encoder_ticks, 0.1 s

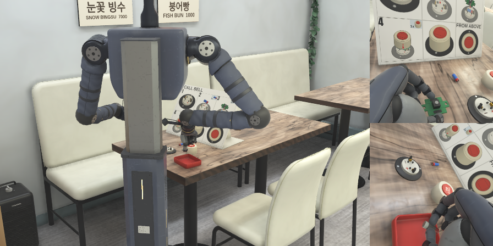R joints -15 42 -64 131 -33 -73 72, 215 -117 56, 0 0 -100, 100 9 0, 0, tips 18 35 106, 19 54 108, 6 44 65, -10 42 58, -22 41 52. L joints 12 19 -15 76 80 -72 -28, 444 98 66, -45 -58 -68, -77 63 -4, 14, tips 15 -27 124, 15 -67 126, 6 -45 63, -10 -43 56, -22 -42 51. Torso joints 779. Base. Camera -1525 -337 713, 95 12 -28, 13 -99 -1
1873,2523,1318,3535,1675,1215,2869,0,18,35,106,19,54,108,6,44,65,-10,42,58,-22,41,52,2184,2265,1875,2913,2964,1224,1733,14,15,-27,124,15,-67,126,6,-45,63,-10,-43,56,-22,-42,51,779,0,0,2048

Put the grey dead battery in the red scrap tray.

1861,2574,1306,3523,1665,1290,2881,0,18,36,105,19,50,106,6,44,65,-10,41,58,-22,41,52,2184,2265,1875,2913,2964,1224,1733,0,16,-36,122,16,-57,123,6,-45,63,-10,-43,56,-22,-42,51,779,0,0,2048
